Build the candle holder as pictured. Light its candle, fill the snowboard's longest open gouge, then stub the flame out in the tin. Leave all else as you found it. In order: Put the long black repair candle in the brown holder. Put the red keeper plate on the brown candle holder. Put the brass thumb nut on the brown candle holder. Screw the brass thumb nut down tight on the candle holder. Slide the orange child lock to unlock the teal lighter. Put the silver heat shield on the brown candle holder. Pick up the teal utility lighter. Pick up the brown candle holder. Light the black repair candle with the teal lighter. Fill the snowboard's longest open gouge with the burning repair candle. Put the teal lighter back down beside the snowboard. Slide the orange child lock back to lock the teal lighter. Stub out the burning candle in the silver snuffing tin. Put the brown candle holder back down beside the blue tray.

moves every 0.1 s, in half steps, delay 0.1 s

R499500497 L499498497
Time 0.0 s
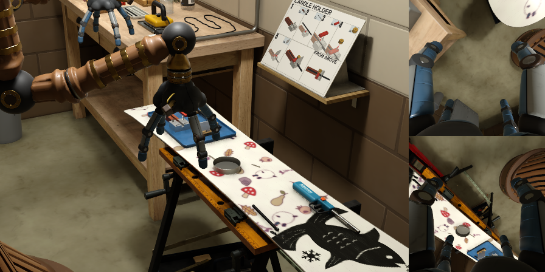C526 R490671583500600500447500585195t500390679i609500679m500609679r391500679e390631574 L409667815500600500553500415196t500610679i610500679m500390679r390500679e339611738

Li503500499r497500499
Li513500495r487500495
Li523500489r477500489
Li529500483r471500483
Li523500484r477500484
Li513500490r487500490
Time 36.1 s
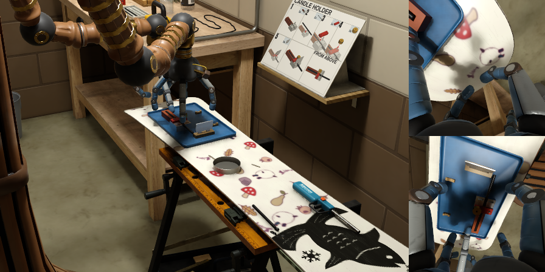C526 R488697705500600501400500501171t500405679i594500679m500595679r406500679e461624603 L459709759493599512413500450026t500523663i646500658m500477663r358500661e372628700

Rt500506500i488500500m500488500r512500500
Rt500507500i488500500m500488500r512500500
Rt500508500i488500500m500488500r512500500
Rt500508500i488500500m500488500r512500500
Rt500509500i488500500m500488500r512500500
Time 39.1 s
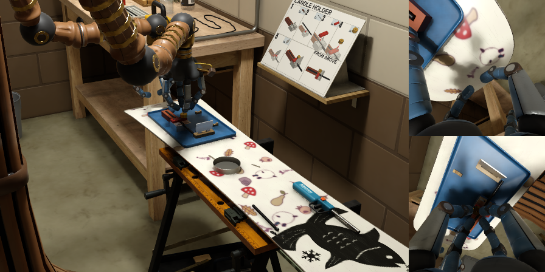C526 R488697705500600500405500469024t500476677i519500676m500520676r481500676e462624603 L459709759493599512413500450026t500523663i646500658m500477663r358500661e372628700

R500502497500434500500t500498502
R500502497500438500500
R500500497500450500500
R500498497500466500500
R500500497500480500500
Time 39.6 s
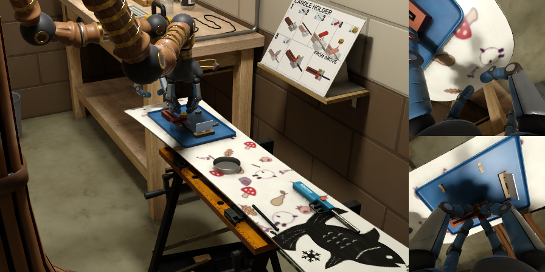C526 R488698705500600500436500423032t500474679i525500679m500526679r475500678e466623603 L459709759493599512413500450026t500523663i646500658m500477663r358500661e372628700

R500506497
R500510497
R500512497
R500512497
R500512497
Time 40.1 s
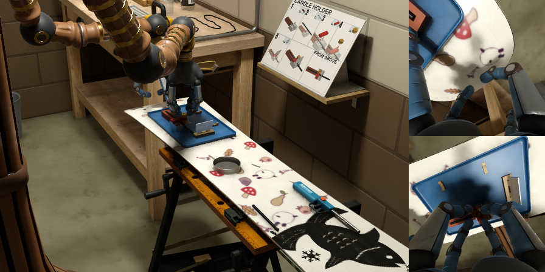C526 R488700705500600499440499420032t500474679i525500679m500526679r474500679e466623603 L459709759493599512413500450026t500523663i646500658m500477663r358500661e372628700

R500510497t500506500i495500500m500496500r504500500
hold
Rt500506500i495500500m500495500r504500500
Rt500506500i495500500m500495500r505500500
Rt500501499i495500500m500495500
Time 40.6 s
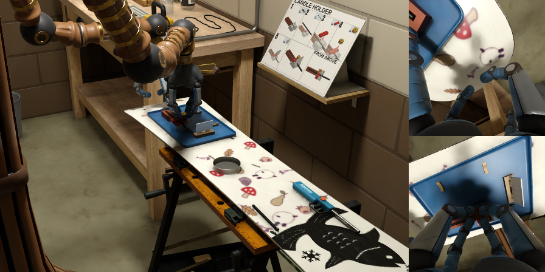C526 R488702705500600500440499420023t500479680i521500679m500522679r478500679e466623603 L459709759493599512413500450026t500523663i646500658m500477663r358500661e372628700

Rt500502499i499500500m500499500r501500500
Rt500505497i494500497m500495497r505500497
Rt500509496i490500494m500491495r509500495
Rt500510495i487500492m500488493r512500493
Ri488500493r511500494
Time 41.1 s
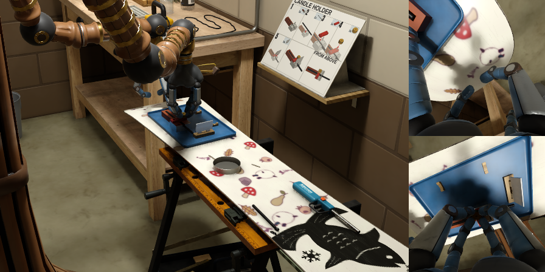C526 R488702705500600500440500420019t500481679i519500679m500520679r480500679e466623603 L459710759493599512413500450026t500523663i646500658m500477663r358500661e372628700

hold
hold
R500500497501520498500
R500500497500542500500
R500498497500568500500
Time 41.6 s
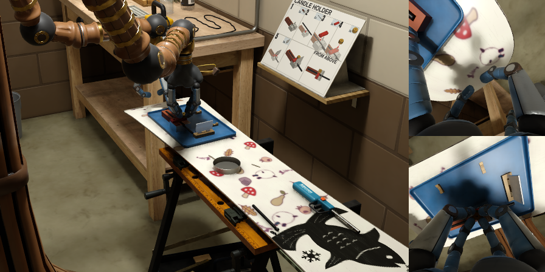C526 R488702705500600500432500426019t500481679i519500678m500519678r480500678e465623603 L459709759493599512413500450026t500523663i646500658m500477663r358500661e372628700

R500498497500590500500
R500500497500600500500
R500500497500602500500
R498500499500600500500
R498500499500600500500
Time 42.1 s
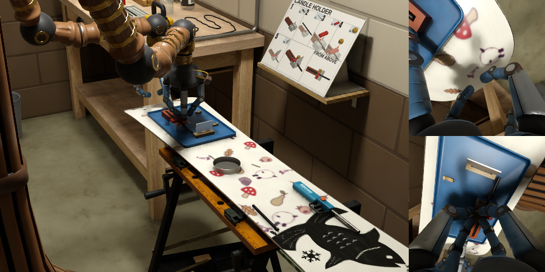C526 R488702705500600500400500504019t500481679i519500678m500520678r480500678e461624604 L459709759493599512413500450026t500523663i646500658m500477663r358500661e372628700

R500500497500602500500
R500500497500602500500
R498500499500600500500
R498500499500600500500
R500500497500600500500
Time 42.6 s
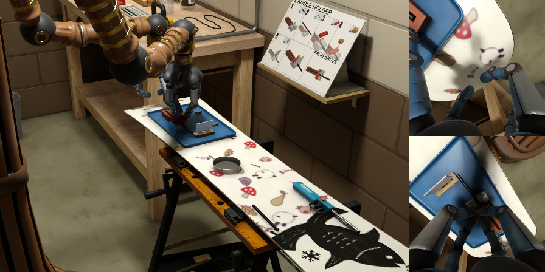C526 R488702705499600500446500584019t500481679i519500678m500519678r480500678e457625605 L459709759493599512413500450026t500523663i646500658m500477663r358500661e373628700

R501500498500600500500
R501500498500600500500
R500500497500600500500
R500500497500602500500
R501500498500602500500
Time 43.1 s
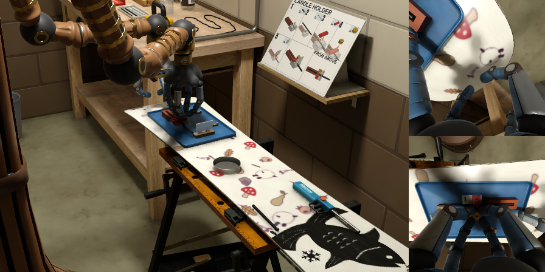C526 R488702705500600500538500593019t500481679i519500678m500520678r480500678e453625606 L459709759493599512413500450026t500523663i646500658m500477663r358500661e373628700

R501500498500600500500
R500500497500600500500r510498495e482496514
R500500497500600500500
R500500497500600500500
R500500497500602500500
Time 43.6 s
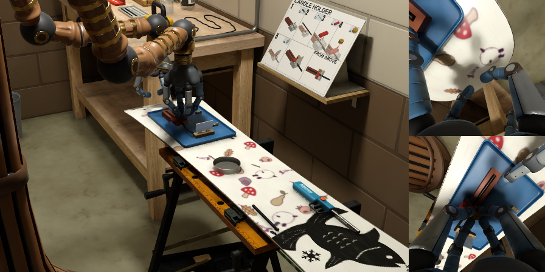C526 R488702705499600500597501522019t500481679i519500678m500519678r480500678e449625608 L459709759493599512413500450026t500523663i646500658m500477663r358500661e373628700

R500500497500602500500
R500500497500600500500
R501500496500600500500
R500500497500600500500
R500500497498600499500
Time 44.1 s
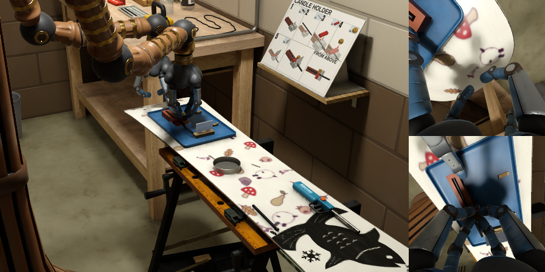C526 R488702705499600500574501433018t500481679i519500678m500519678r480500678e445625610 L459709759493599512413500450026t500523663i646500658m500477663r358500661e373628700

R498500496498600499500
R498500496500590500500
R500500497500570500500
R500500497500544500500t500505498i494499497m500494497r506500497
R500500497501518498500t500501500i499500500m500499500r501500500
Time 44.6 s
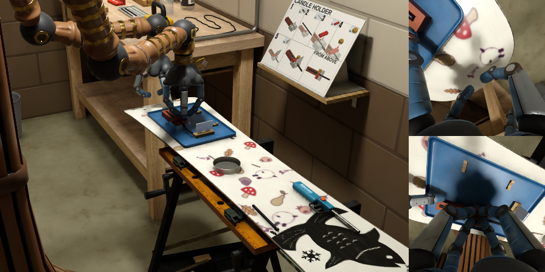C526 R488702705499600500503500400019t500481679i519500678m500519678r480500678e442624612 L459709759493599512413500450026t500523663i646500658m500477663r358500661e373628700

Rt500499500i501500500m500501500r499500500
R500500497500500500500t500499500i501500500m500501500r498500500
Rt500498499i502500499m500502499r498500499
Rt500497500i502500500m500503500r497500500
Rt500496500i504500500m500504500r496500500
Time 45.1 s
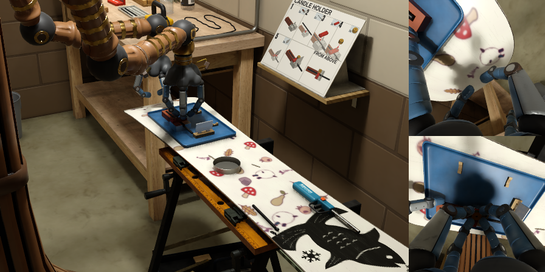C526 R488703704500600500499500400024t500478679i521500679m500522678r478500678e441624611 L459710759493599512413500450026t500523663i646500658m500477663r358500661e373628700

Rt500497500m500503500r498500500
Rm500501500r499500500
hold
R500494497500490500500m500500501
R500488497500472500500
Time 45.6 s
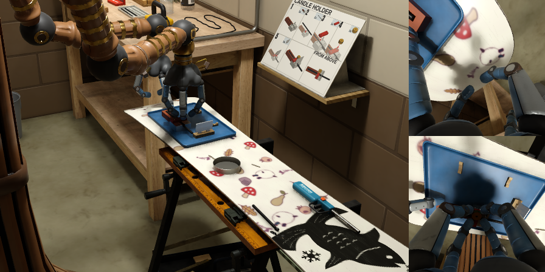C526 R488702704500600500500500400030t500475679i525500679m500525678r475500678e441624611 L459709759493599512413500450026t500523663i646500658m500477663r358500661e373628700

R500486500500448500500
R500490497500422500500r499500501
R500494497500406500500
R500496497500400500500
R500498497502400501500
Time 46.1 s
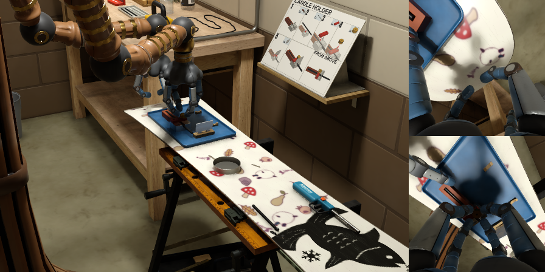C526 R488700705500600500561500421030t500475679i525500679m500525679r474500679e443624610 L459709759493599512413500450026t500523663i646500658m500477663r358500661e373628700

R500498497502400501500
R501498496500398500500
R500498497500398500500
R500498497500400500500
R500498497502400501500
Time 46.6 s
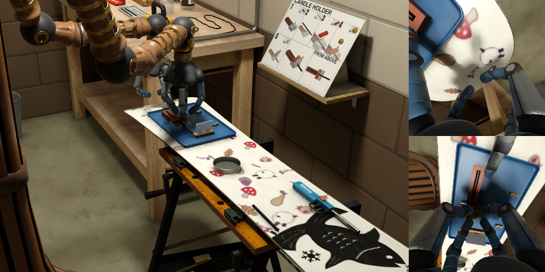C526 R488700705500600500600500505030t500475679i525500679m500525679r474500679e447625609 L459709759493599512413500450026t500523663i646500658m500477663r358500661e373628700

R500498497502400501500
R500498497500400500500
R500498497500400500500
R501498498500400500500
R501498498500400500500
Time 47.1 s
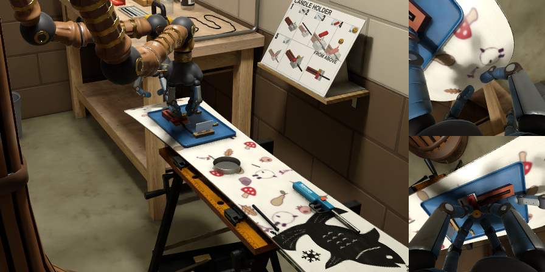C526 R488700705500600500553500585030t500475679i525500679m500525679r474500679e451625607 L459709759493599512413500450026t500523663i646500658m500477663r358500661e373628700

R500498497500400500500
R500498497500400500500
R500498497500400500500
R500498497500400500500
R500498497502398501500
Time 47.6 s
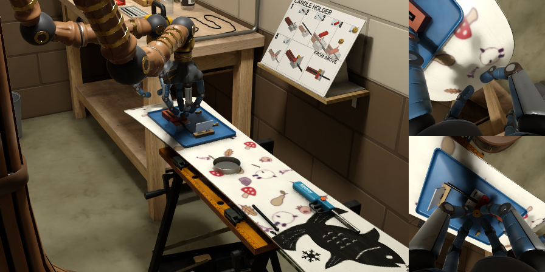C526 R488700705500600500461500592030t500475679i525500679m500525679r474500679e455625606 L459709759493599512413500450026t500523663i646500658m500477663r358500661e372628700

R500498497502398501500
R500498497500400500500
R500498497500400500500m500501500
R500496497500400500500
R501498496501400498500
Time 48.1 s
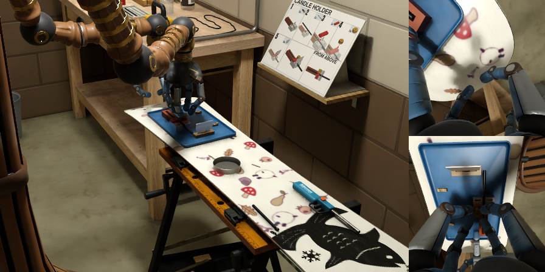C526 R488700705500600500402500521030t500475679i525500679m500525679r474500679e460624604 L459709759493599512413500450026t500523663i646500658m500477663r358500661e373628700

R500498497500400500500e512496501
R500500497500400500500
R500500497502402501500
R500506497502418501500
R500512497500440500500t500502500i498500500m500498500r502500500
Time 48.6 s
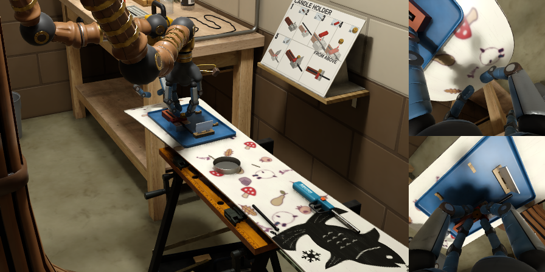C526 R488700705500600500425500434031t500475679i525500679m500526679r474500679e464623603 L459709759493599512413500450026t500523663i646500658m500477663r358500661e372628700

R500510497500468500500t500506500i495500500m500494500r506500500
R500504497500490500500
Rt500506500i495500500m500494500r506500500
R500498497t500501500i495500500m500499500
Rt500503498i496500498m500495497r505500497
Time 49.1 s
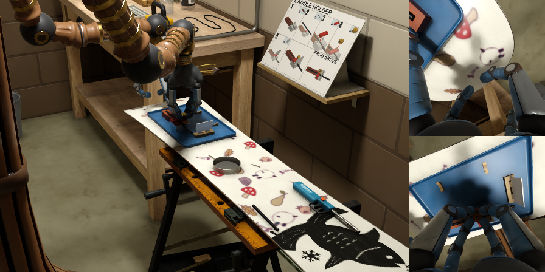C526 R488702705500600500441500420022t500480680i521500680m500522680r479500680e465623603 L459709759493599512413500450026t500523663i646500658m500477663r358500661e372628700

Rt500506496i492500495m500490495r509500495
Rt500510494i488500492m500486492r513500492
Rt500509495m500487493
Ri489500494
R500496497502516501500t500508496r512500494
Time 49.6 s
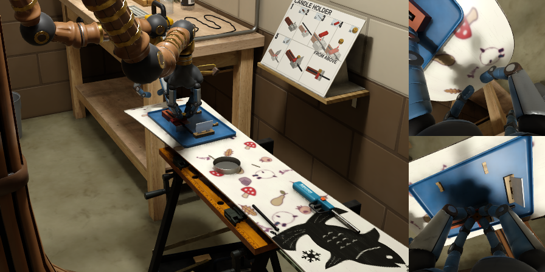C526 R488703705500600499440500420020t500481679i519500678m500520679r480500679e465623603 L459710759493599512413500450026t500523663i646500658m500477663r358500661e372628700

R500496497502536501500
R500498497500562500500
R500498497500586500500
R500498497500598500500
R500496497500602500500
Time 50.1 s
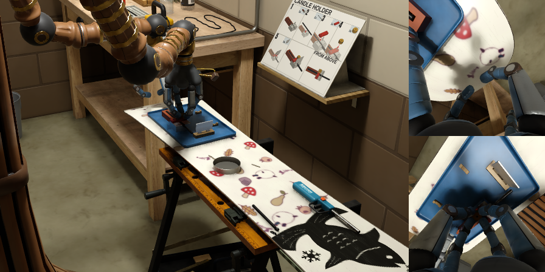C526 R488703705499600500407499462020t500481679i519500678m500520679r480500679e463624603 L459709759493599512413500450026t500523663i646500658m500477663r358500661e372628700

R498496496498602499500
R498498496498600499500
R500498497500600500500
R500498497500600500500
R500496497500600500500
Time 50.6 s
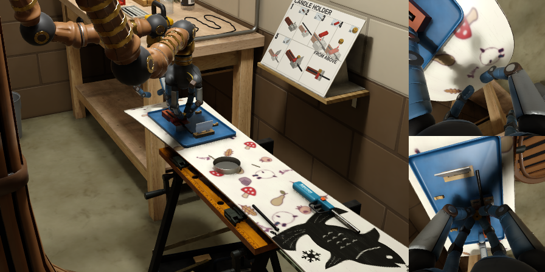C526 R488703704500600500416500554020t500481679i519500678m500520679r480500679e458625604 L459709759493599512413500450026t500523663i646500658m500477663r358500661e372628700

R500496497500602500500
R500498497500602500500i489501495m498487494
R500498497500600500500
R500498497500598500500
R500498497500596500500
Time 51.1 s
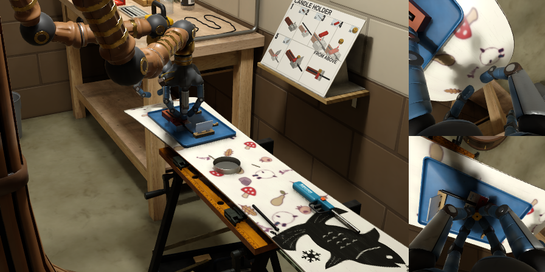C526 R488703704500600500496500600020t500481679i519500679m500520679r480500679e454625605 L459709759493599512413500450026t500523663i646500658m500477663r358500661e372628700

R497498498500596500500
R498496499500596500500
R500496497500596500500
R500496497500598500500
R500498497500598500500
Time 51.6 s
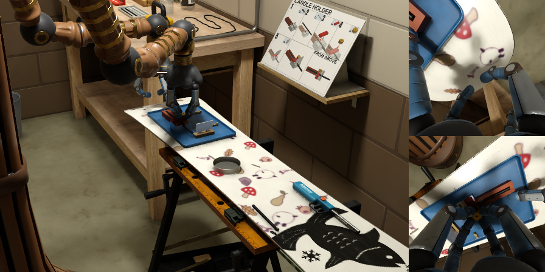C526 R488703704500600500577500564020t500481679i519500679m499520679r480499679e451625607 L459709759493599512413500450026t500523663i646500658m500477663r358500661e372628700

R498498499500596500500
R498496499500596500500m500487493r512501494
R500496497500598500500
R500496497500600500500
R501498498500600500500
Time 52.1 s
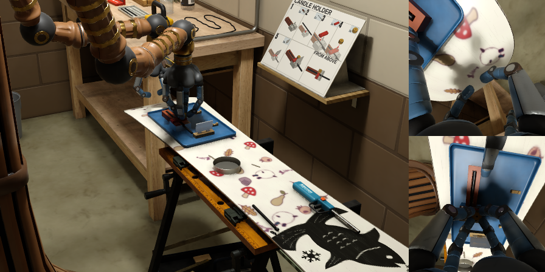C526 R488703705499600500597501476019t500481679i519500679m500520679r480499679e447625608 L459709759493599512413500450026t500523663i646500658m500477663r358500661e372628700

R501498498500600500500
R500496497500600500500
R500496497501600498500
R500496497501600498500
R500498497500582500500
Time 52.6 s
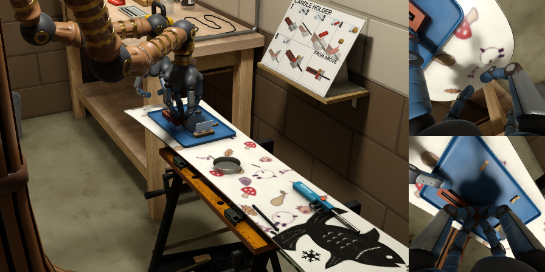C526 R488703705500600500536500407019t500481679i519500679m500520679r480500679e444625610 L459710759493599512413500450026t500523663i646500658m500477663r358500661e373628700

R500498497500558500500t500507497i491500495m500489494r510501495
R498498499500532500500t500503499i496500498m500495498r504501498
R500496497500512500500t500499500i501500500m500501500r499500500
R500496497i501500500
Rt500498500i502500500m500501500r498500500
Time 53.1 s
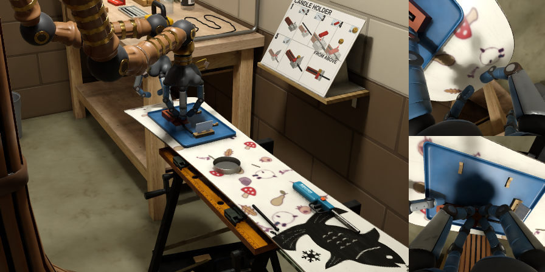C526 R488703705500600500499500400022t500480679i521500679m500522680r478500679e442625611 L459710759493599512413500450026t500523663i646500658m500477663r358500661e373628700

Rt500498499m500502499
Rt500496500i504500500m500504500r496500500
Rt500497500i503500500m500503500r497500500
Rm500502500
Rt500499500
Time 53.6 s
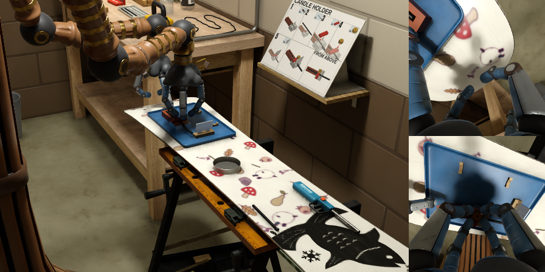C526 R488702705500600500499500400030t500476679i524500679m500525679r475500679e442625611 L459709759493599512413500450026t500523663i646500658m500477663r358500661e373628700

R500498497500498500500i501500500
R500492497500484500500
R500486497500464500500
R500488497500438500500
R500492497500414500500
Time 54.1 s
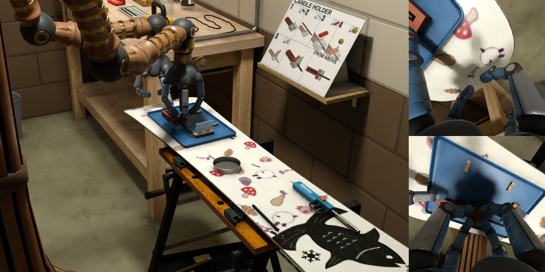C526 R488701705500600500519500402031t500475679i525500679m500525679r475500679e442625611 L459709759493599512413500450026t500523663i646500658m500477663r358500661e373628700

R500494497500402500500
R501496496500400500500
R500498497500400500500
R500498497500398500500
R500498497502398501500
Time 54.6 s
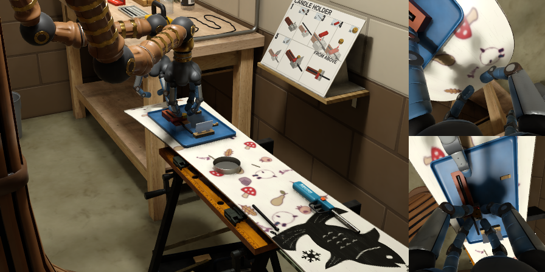C526 R488700705500600500590499456031t500475679i525500679m500525679r475500679e446625609 L459709759493599512413500450026t500523663i646500658m500477663r358500661e373628700

R500498497502400501500
R500498497500400500500
R500498497500400500500
R501498496500400500500
R500498497500400500500
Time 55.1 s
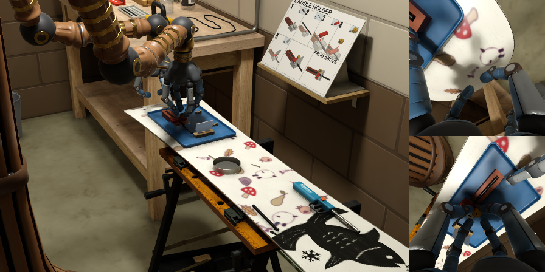C526 R488700705500600500587500549031t500475679i525500679m500525679r475500679e450625607 L459709759493599512413500450026t500523663i646500658m500477663r358500661e372628700

R501498498500400500500
R501498498500400500500
R500498497500400500500
R500498497500400500500
R500498497500400500500e510494503
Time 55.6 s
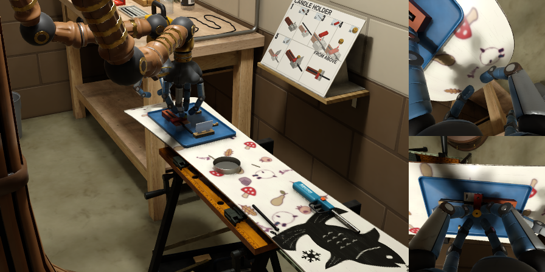C526 R488700705500600500510500599031t500475679i525500679m500525679r475500679e454625606 L459710759493599512413500450026t500523663i646500658m500477663r358500661e372628700

R500498497500400500500
R498498496500398500500
R500498497500398500500
R500498497500400500500
R500498497500400500500
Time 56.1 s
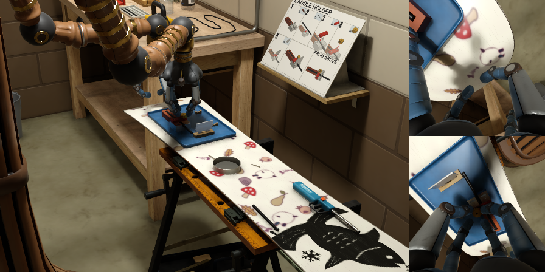C526 R488700705500600500424500565031t500475679i525500679m500525679r475500679e457625605 L459709759493599512413500450026t500523663i646500658m500477663r358500661e373628700

R500498497500400500500
R501496496500400500500
R500496497502400501500
R500498497502400501500
R500500497500400500500
